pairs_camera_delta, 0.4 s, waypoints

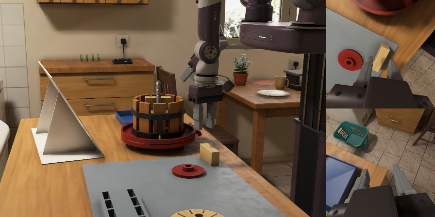R 112 -139 1919, -51 60 62, 68 -17 72, 54. L 125 49 1312, -2 97 23, 86 -10 50, 35. Base. Camera 465, 1 -97 -23

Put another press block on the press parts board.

R: position x=+0 y=+0 z=+0 | L: position x=-52 y=-83 z=+77 rotation rx=+0.6 ry=-26.6 rz=-6.7 | base forward=+0 left=+0 turn_left=+0.0
